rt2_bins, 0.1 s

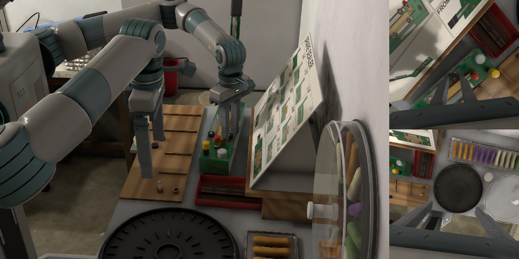R 496 -232 292, 0 0 -100, 0 -100 0, 128. L 645 181 88, 0 0 -100, -65 -76 0, 30. Base. Camera 689 -1047 870, -10 84 -53, 99 10 -3

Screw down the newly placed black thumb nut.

0 128 128 128 128 128 128 0 128 128 128 128 128 139 183 128 128 128
